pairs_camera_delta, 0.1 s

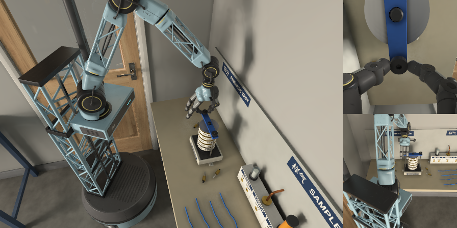R 185 -20 1174, 2 70 71, -99 10 -8, 25, tips 0 -27 176, 30 100 175, 0 22 177, -30 94 176. Base. Camera 1093, -2 -70 -71

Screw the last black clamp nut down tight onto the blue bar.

position x=-1 y=+0 z=+0 rotation rx=-0.2 ry=-4.9 rz=-5.0 grip=+1 thumb thumb_x=+0 thumb_y=+0 thumb_z=-1 index index_x=+0 index_y=+0 index_z=+0 middle middle_x=+0 middle_y=+1 middle_z=+0 | base forward=+0 left=+0 turn_left=+0.0
